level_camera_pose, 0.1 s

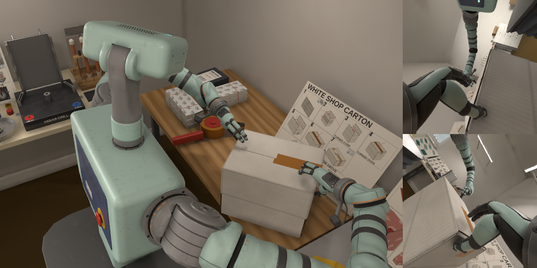R 310 778 724, -16 82 55, -53 -54 65, 61, tips 12 2 105, 18 76 105, 3 75 105. L 124 775 918, 59 69 -42, -14 60 79, 62, tips 13 -2 104, 17 -76 105, 4 -76 106. Base. Camera 997, 0 64 77, 100 0 0
R577694431484582555447446565061t500500500i500500500m500500500 L531694480559569458486560579062t500500500i500500500m500500500 B500500500

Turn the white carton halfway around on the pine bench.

R568694425477582552442445560059t501501500m500499500 L539694485564568464482559579061t500499500
